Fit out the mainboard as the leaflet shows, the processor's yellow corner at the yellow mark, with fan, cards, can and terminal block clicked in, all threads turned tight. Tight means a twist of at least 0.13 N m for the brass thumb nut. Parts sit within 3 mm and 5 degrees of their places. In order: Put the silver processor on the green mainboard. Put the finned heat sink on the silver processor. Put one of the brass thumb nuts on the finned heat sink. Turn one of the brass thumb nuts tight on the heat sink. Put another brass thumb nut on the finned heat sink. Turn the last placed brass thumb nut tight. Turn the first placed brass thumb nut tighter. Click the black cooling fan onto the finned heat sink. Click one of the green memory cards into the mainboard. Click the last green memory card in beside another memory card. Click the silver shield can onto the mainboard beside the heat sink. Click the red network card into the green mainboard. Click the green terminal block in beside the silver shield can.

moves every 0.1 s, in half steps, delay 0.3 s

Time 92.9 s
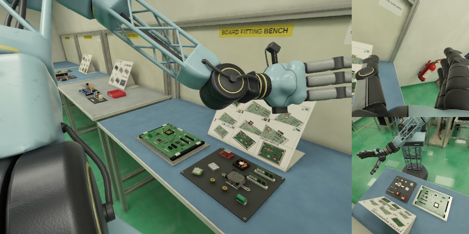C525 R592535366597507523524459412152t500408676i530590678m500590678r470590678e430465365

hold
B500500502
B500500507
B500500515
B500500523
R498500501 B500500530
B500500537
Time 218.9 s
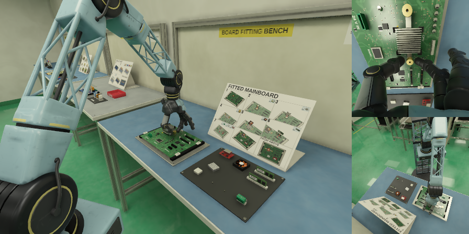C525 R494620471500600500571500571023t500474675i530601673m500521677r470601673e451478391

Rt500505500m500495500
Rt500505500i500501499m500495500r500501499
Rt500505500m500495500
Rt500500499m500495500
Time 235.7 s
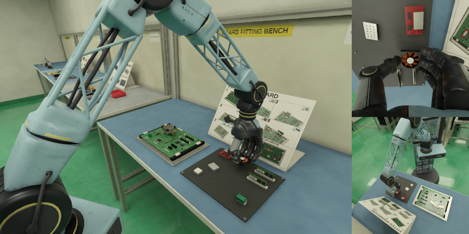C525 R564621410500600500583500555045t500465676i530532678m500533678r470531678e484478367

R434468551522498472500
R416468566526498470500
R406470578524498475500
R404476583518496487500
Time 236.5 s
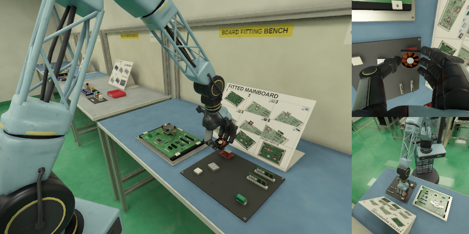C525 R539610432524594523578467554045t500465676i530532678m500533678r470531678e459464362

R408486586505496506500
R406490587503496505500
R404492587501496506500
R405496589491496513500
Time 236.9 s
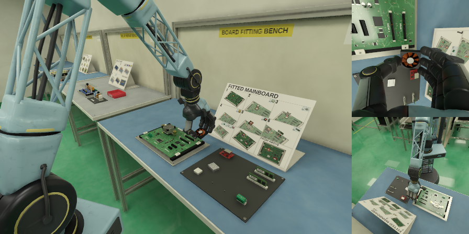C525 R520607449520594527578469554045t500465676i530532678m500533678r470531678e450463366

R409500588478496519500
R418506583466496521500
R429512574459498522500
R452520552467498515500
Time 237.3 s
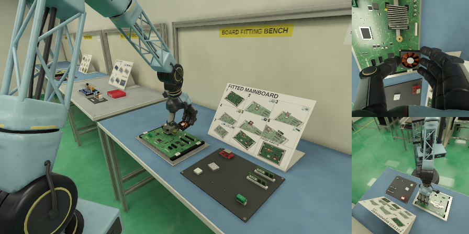C525 R500606467512596523578476557045t500465676i530532678m500533678r470531678e445467376

R474528530482500509500
R491520509494500505500
hold
hold
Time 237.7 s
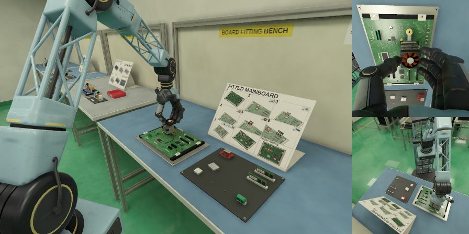C525 R487609480501600500579500561045t500465676i530532678m500533678r470531678e444477392

hold
hold
hold
hold
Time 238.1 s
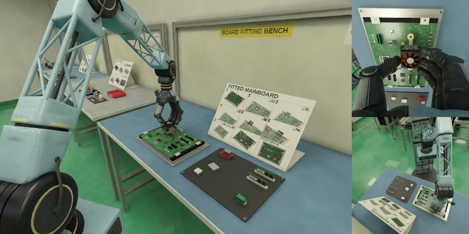C525 R486611481499600498579502561045t500465676i530532678m500533678r470531678e445478393

R499500503
hold
hold
hold
R499502498501500497500
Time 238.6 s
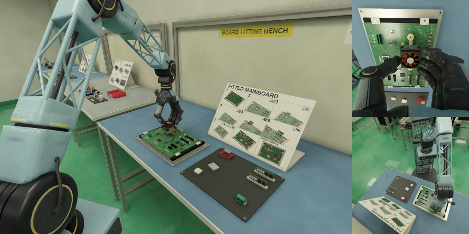C525 R486611481499600499579502561045t500465676i530532678m500533678r470531678e445478393

R499506498
R499506498
R502506499
R500506500
R500506500
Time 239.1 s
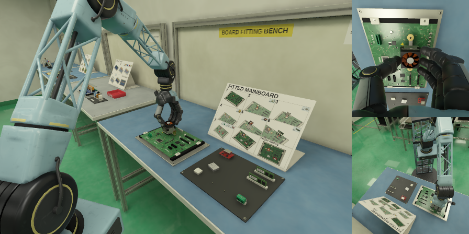C525 R485612481500600499579501561045t500465676i530532678m500533678r470531678e445478393

R500508500
R500510500
R500512500
R500512500
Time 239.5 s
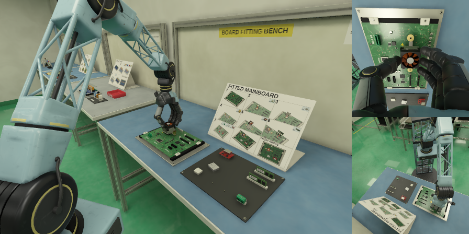C525 R486613481500600499579501561045t500465676i530532678m500533678r470531678e445479394

R500516500
R500520500
R500522500
R500526500
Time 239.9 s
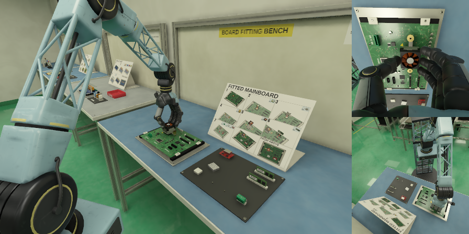C525 R486614481500600499579500561045t500465676i530531677m500533678r470531678e445479394

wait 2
R500514500
R500506500
R500500500
R500494500
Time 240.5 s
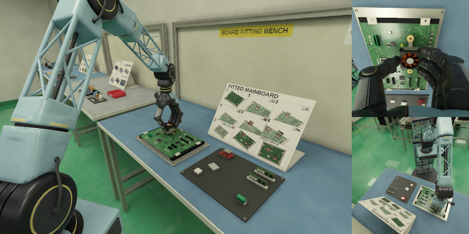C525 R486614481500600499579500561045t500465675i530531677m500533677r470530677e445479395

hold
hold
Rt500511497i500494499m500494499r500495499
Rt500504500i500498500m500498500r500498500
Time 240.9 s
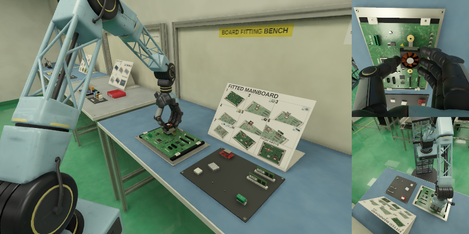C525 R486614481500600499579501561045t500465676i530532678m500533678r470531678e445479394

Rt500499500i500501500m500501500r500501500
hold
Ri500501500m500501500r500501500
Rt500500499i500501500m500501500r500501500
Rt500497500i500503500m500503500r500503500
Rt500493500i500507500m500506500r500508500
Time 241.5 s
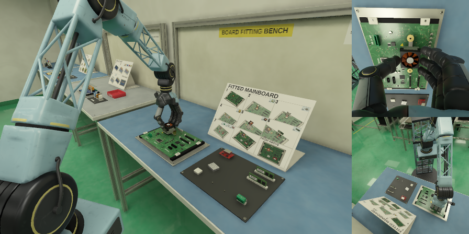C525 R486613481500600499579501561049t500463676i530533678m500535678r470533678e445479394

hold
Rt500496500
hold
Ri500501500
hold
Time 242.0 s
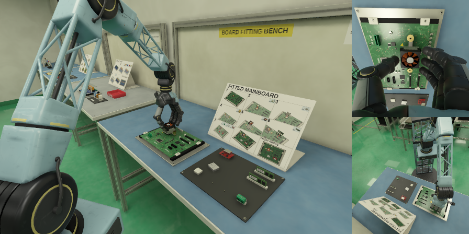C525 R486613481500600499579501561059t500458676i530539678m500540678r470539678e445479394

R502496499
R502492499
R500486500
R499480498
R500472500
R500470500
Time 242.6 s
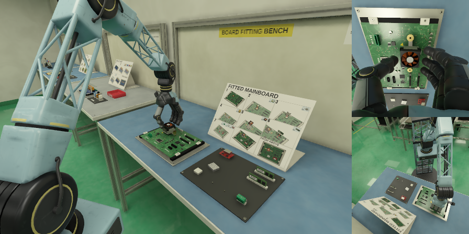C525 R486612481500600499579501561060t500457676i530540678m500540678r470540678e445478394

R500480500
hold
hold
hold
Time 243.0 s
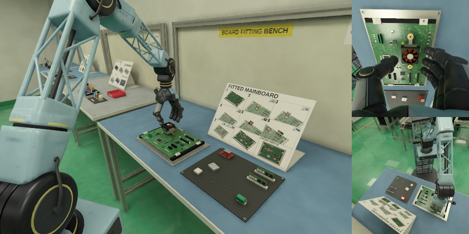C525 R486607481500600499579500561060t500457676i530540678m500540678r470540678e444476391

R510496489505498497500t500504500i500497500m500497500r500497500
R526490475513498494500t500507500i500493500m500493500r500493500
R545488454523500489500t500510500i500490500m500490500r500490500
R559492439531500485500t500512500i500488500m500488500r500488500
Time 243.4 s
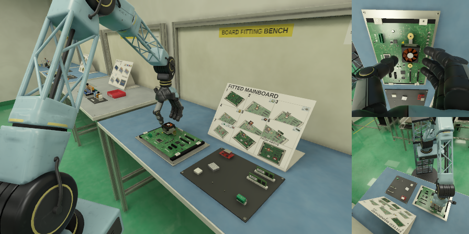C525 R486607480501600500579499562060t500457676i530540678m500540678r470540678e444476390

R574498423533500482500t500512500i500488500m500488500r500488500
R585500413529500482500t500512500i500488500m500488500r500488500
R590502411519500484500t500502500i500499500m500499500r500499500
R592504414507500488500t500510497i500495499m500495499r500495499
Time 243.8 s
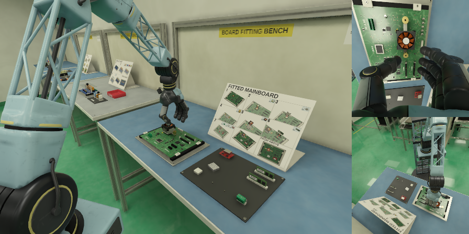C525 R498605469510598519578480560036t500469676i530528678m500528678r470528678e445467376

R590506415500500491500t500502500i500498500m500498500r500498500
R590508415497502493500t500505500i500495500m500495500r500495500
R592508414495502494500t500501500i500499500m500499500r500499500
R591510417493502494500t500511496i500494498m500494498r500494498
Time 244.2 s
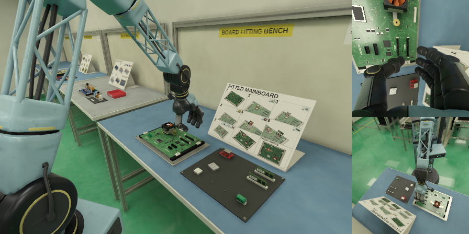C525 R517606452519594527575468558021t500477675i530521678m500522678r470522678e451463365

R591510417493500494500t500501500i500499500m500499500r500498500
R591510417495500494500t500505498i500497499m500497499r500497499
R592510414495502494500t500496502i500502501m500502501r500501501
R593512416495502494500t500501500i500499500m500499500r500499500
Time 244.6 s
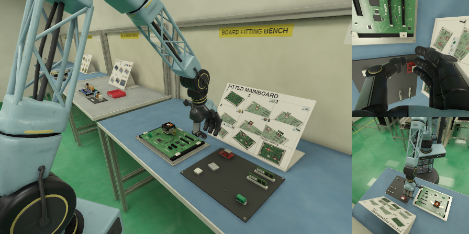C525 R536608434522595524574468559012t500483674i530517677m500518677r470518677e458463360

R591514417492502497500t500506498i500497499m500496499r500496499
R591514417490500502500t500499500i500501500m500501500r500500501
R594514418486500509500t500497502i500501501m500501501r500502501
R592516419485500514500r500503501
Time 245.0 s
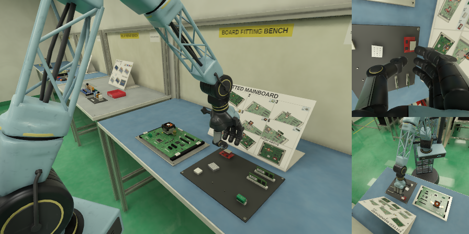C525 R555610417526595520574468560012t500482674i530517677m500517677r470517677e467465356

R583520427484500518500i500501501
R572520437488500521500
R552522455492500517500
R532524474495500509500e535528517
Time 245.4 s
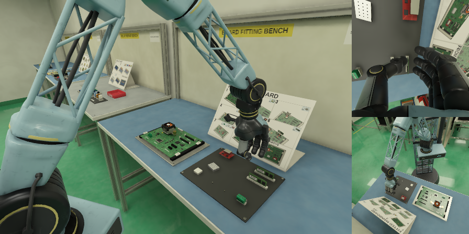C525 R573614400516598511576481562015t500480676i530518678m500518678r470518678e481471355

R511516490497500504500e511516519
hold
hold
hold
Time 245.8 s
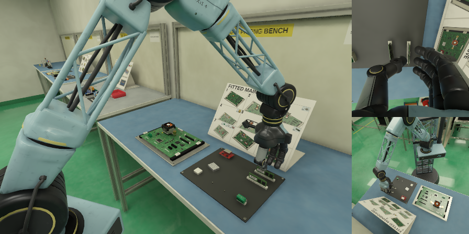C525 R581618394508599507577490563016t500480676i530518678m500518678r470518678e490477357

hold
R500500500
R500504500
R501514502
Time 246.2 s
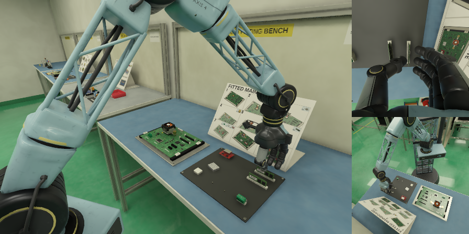C525 R581618394508599506577490563016t500480676i530518678m500518678r470518678e490477357

R499524503
R500526500
R500522500
R500516500
